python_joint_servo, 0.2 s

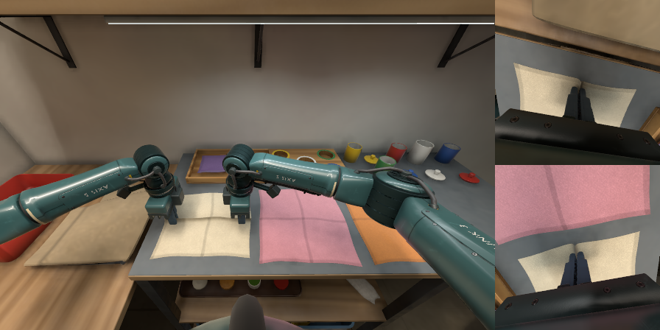R joints 73 9 -84 81 -107 91 161, 462 16 13, 0 -1 -100, -100 1 0, 2. L joints 63 46 -72 100 -108 92 142, 461 215 13, 0 0 -100, 100 0 0, 2. Torso joints 400. Base. Head 0 38. Camera 115 0 480, 79 0 -61, 0 -100 0
right.servo_j([1.269, 0.161, -1.464, 1.413, -1.875, 1.587, 2.813])
right.gripper.move(0.002)
left.servo_j([1.106, 0.797, -1.250, 1.752, -1.892, 1.607, 2.470])
left.gripper.move(0.002)
torso.move(0.400)
base.move(0.000, 0.000, 0.000)
head.move(-0.001, 0.662)

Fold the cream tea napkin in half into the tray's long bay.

right.servo_j([1.289, 0.165, -1.452, 1.433, -1.866, 1.607, 2.824])
right.gripper.move(0.000)
left.servo_j([1.126, 0.799, -1.237, 1.762, -1.872, 1.634, 2.475])
left.gripper.move(0.000)
